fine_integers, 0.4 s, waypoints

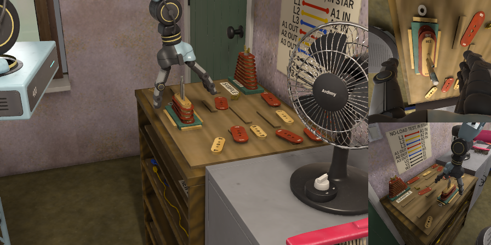R 530 353 101, 18 5 -98, 96 23 19, 152, tips 0 -91 176, 30 89 178, 0 89 178, -30 90 178. Camera 443 -1026 642, 6 90 -42, 100 -7 -1
53025,35280,10096,18732,23678,2298,15230,0,-9114,17637,3034,8918,17824,0,8854,17848,-3034,8980,17814

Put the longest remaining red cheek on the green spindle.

54240,36966,14856,18805,23744,2170,13257,0,-7807,17650,3034,7902,17842,0,7691,17858,-3034,7801,17825
